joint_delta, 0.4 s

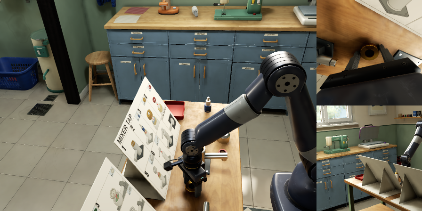R joints 1 35 97 0 49 147, 473 -8 812, -1 -1 -100, 54 -84 0, 61. Torso joints 410. Camera 501 655 1649, 9 -81 -58, -100 -7 -6

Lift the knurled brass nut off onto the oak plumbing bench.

R504466491503539496501
